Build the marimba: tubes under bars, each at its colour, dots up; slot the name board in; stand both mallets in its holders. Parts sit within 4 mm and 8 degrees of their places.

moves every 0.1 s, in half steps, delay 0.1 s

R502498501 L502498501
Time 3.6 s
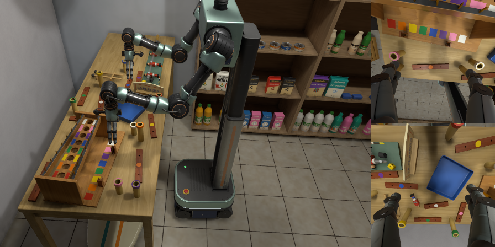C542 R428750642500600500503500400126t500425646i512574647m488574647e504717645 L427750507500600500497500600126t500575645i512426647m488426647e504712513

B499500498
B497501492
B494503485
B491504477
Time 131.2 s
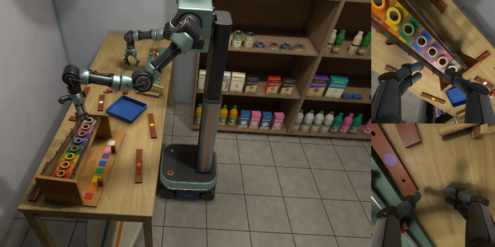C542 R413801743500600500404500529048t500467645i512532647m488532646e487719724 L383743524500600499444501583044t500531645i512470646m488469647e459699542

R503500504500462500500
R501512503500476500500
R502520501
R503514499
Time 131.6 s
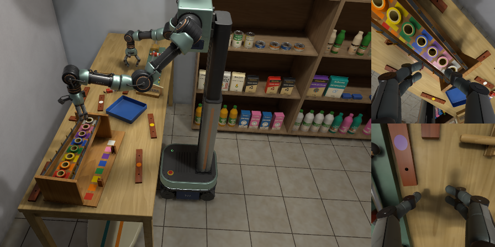C542 R413802744500600500400500499048t500467645i512532647m488532646e487719724 L383743524500600499444501583044t500531645i512470646m488469647e459699542

hold
hold
hold
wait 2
R504496493500510500500
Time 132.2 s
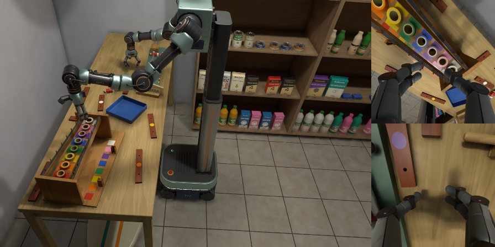C542 R413804743500600500400500499048t500467645i512532647m488532646e486719724 L383743524500600499444501583044t500531645i512470646m488469647e459699542

R508492484500524500500
R515490472500544500500
R521490461500560500500
R524492454501570498500
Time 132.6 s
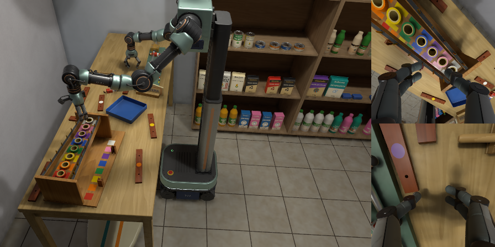C542 R414802740500600500401500516048t500467645i512532647m488532646e489721723 L383743524500600499444501583044t500531645i512470646m488469647e459699542

R524492454501572498500
R524492454500572500500
R524492454500574500500
R523494456500574500500
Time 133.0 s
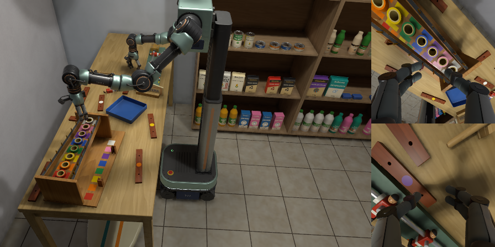C542 R419801730501600500424501564048t500467645i512532647m488532646e496724719 L383743524500600499444501583044t500531645i512470646m488469647e459699542

R523494456500574500500
R523494458500570500500
R520494463501564503500
R519498469499554502500
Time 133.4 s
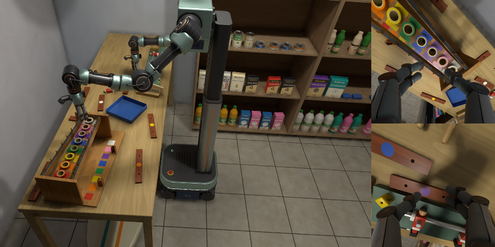C542 R424800721501600500467500595048t500467645i512532647m488532646e502727714 L383743524500600499444501583044t500531645i512470646m488469647e459699542

R514502478500538500500
R507514488500522500500
R503522495
R502514501
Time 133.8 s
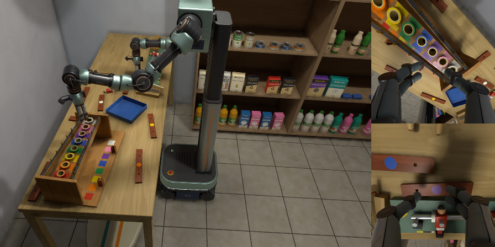C542 R427801715500600500498500600048t500467645i512532647m488532646e505729710 L383743524500600499444501583044t500531645i512470646m488469647e459699542

R502504501
hold
hold
hold
hold
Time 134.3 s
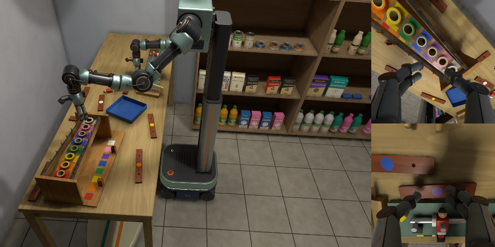C542 R427803715500600500498500600048t500467645i512532647m488532646e505729710 L383743524500600499444501583044t500531645i512470646m488469647e459699542

R500512500
R501526498
R501526498
R502518501
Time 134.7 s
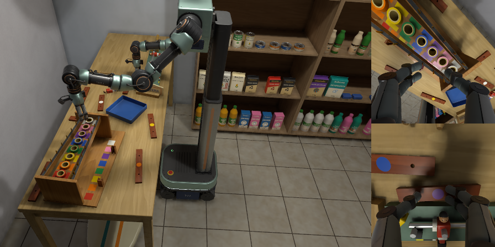C542 R426807715500600500498500600048t500467645i512532647m488532646e504729709 L383743524500600499444501583044t500531645i512470646m488469647e459699542

R502510501
hold
hold
hold
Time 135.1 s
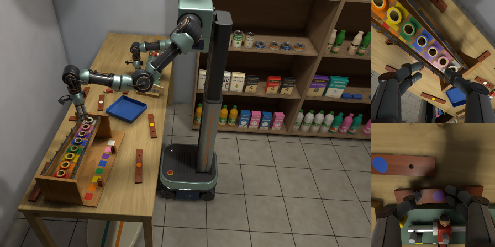C542 R426808715500600500498500600047t500468645i512532646m488532646e503728709 L383743524500600499444501583044t500531645i512470646m488469647e459699542

R503504504i500500501
R501502514m500501501
R499502527t500499501
R498502538
R497502544
